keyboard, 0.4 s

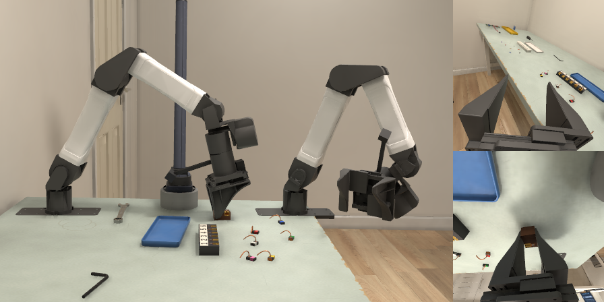R -17 359 1295, 24 97 2, -18 2 98, 24. L 286 249 1142, -56 14 -82, -83 -4 56, 75. Camera 376, 0 16 99, 100 -2 0

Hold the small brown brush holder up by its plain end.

R> a4 r9 l1 x10 L> a2 r2 s1 e1 l1
